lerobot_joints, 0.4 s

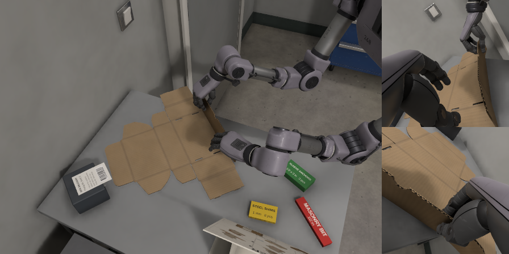R joints 22 -9 96 -4 -81 -9, 583 -198 46, 0 0 -100, 99 16 0, 0, tips 15 40 123, 21 52 125, 5 52 125, -11 50 122, -28 49 109. L joints 24 -7 100 43 -85 -47, 579 61 111, 21 -37 -91, -45 79 -42, 48, tips 15 -15 124, 23 -79 126, 5 -78 126, -14 -79 122, -35 -79 110. Torso joints 493. Base. Camera 799 644 1012, -11 -61 -78, -97 24 -5
{"right_j1.pos": 21.7, "right_j2.pos": -9.4, "right_j3.pos": 95.9, "right_j4.pos": -3.6, "right_j5.pos": -81.2, "right_j6.pos": -9.4, "right_grip.pos": 0, "right_thumb_x.pos": 14.9, "right_thumb_y.pos": 39.7, "right_thumb_z.pos": 123.4, "right_index_x.pos": 20.8, "right_index_y.pos": 51.8, "right_index_z.pos": 125.4, "right_middle_x.pos": 5.0, "right_middle_y.pos": 52.2, "right_middle_z.pos": 124.9, "right_ring_x.pos": -11.0, "right_ring_y.pos": 50.1, "right_ring_z.pos": 121.7, "right_little_x.pos": -28.4, "right_little_y.pos": 48.8, "right_little_z.pos": 109.5, "left_j1.pos": 23.9, "left_j2.pos": -7.4, "left_j3.pos": 100.4, "left_j4.pos": 43.1, "left_j5.pos": -85.3, "left_j6.pos": -47.1, "left_grip.pos": 50, "left_thumb_x.pos": 15.0, "left_thumb_y.pos": -15.2, "left_thumb_z.pos": 124.4, "left_index_x.pos": 23.3, "left_index_y.pos": -78.5, "left_index_z.pos": 125.9, "left_middle_x.pos": 5.0, "left_middle_y.pos": -78.2, "left_middle_z.pos": 125.5, "left_ring_x.pos": -13.6, "left_ring_y.pos": -78.6, "left_ring_z.pos": 121.8, "left_little_x.pos": -34.8, "left_little_y.pos": -79.1, "left_little_z.pos": 109.5, "t1.pos": 493.5, "forward.pos": 0.0, "left.pos": 0.0, "turn_left.pos": 0.0}

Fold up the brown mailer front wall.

{"right_j1.pos": 21.3, "right_j2.pos": -10.0, "right_j3.pos": 95.4, "right_j4.pos": -5.0, "right_j5.pos": -80.2, "right_j6.pos": -8.1, "right_grip.pos": 0, "right_thumb_x.pos": 21.7, "right_thumb_y.pos": 72.8, "right_thumb_z.pos": 105.3, "right_index_x.pos": 18.9, "right_index_y.pos": 31.3, "right_index_z.pos": 115.3, "right_middle_x.pos": 5.0, "right_middle_y.pos": 43.2, "right_middle_z.pos": 120.8, "right_ring_x.pos": -10.0, "right_ring_y.pos": 42.1, "right_ring_z.pos": 116.8, "right_little_x.pos": -28.6, "right_little_y.pos": 49.4, "right_little_z.pos": 109.4, "left_j1.pos": 23.8, "left_j2.pos": -7.4, "left_j3.pos": 100.4, "left_j4.pos": 43.1, "left_j5.pos": -85.3, "left_j6.pos": -47.1, "left_grip.pos": 50, "left_thumb_x.pos": 15.2, "left_thumb_y.pos": -15.4, "left_thumb_z.pos": 124.4, "left_index_x.pos": 23.3, "left_index_y.pos": -78.6, "left_index_z.pos": 125.9, "left_middle_x.pos": 5.0, "left_middle_y.pos": -78.3, "left_middle_z.pos": 125.5, "left_ring_x.pos": -13.7, "left_ring_y.pos": -79.1, "left_ring_z.pos": 121.8, "left_little_x.pos": -34.5, "left_little_y.pos": -79.4, "left_little_z.pos": 109.5, "t1.pos": 493.5, "forward.pos": 0.2, "left.pos": 0.0, "turn_left.pos": 0.0}
